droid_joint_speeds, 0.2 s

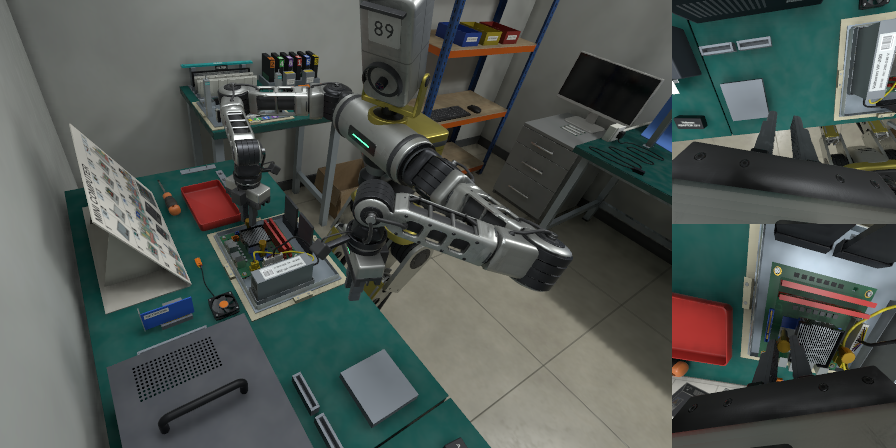R joints 85 31 -89 110 -95 90 -127, 389 -77 92, 0 0 -100, -44 90 0, 17. L joints 129 77 -112 120 105 -100 23, 340 330 219, 0 0 -100, -34 -94 0, 21. Torso joints 372. Base. Camera 677 675 777, -47 -60 -64, -84 52 13

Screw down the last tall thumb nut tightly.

[-0.04, 0.00, 0.04, 0.00, -0.02, 0.03, 1.18, 0.91, 0.00, 0.00, 0.00, 0.00, 0.00, 0.00, 0.00, 0.81, 0.000, 0.000, 0.000, 0.00]
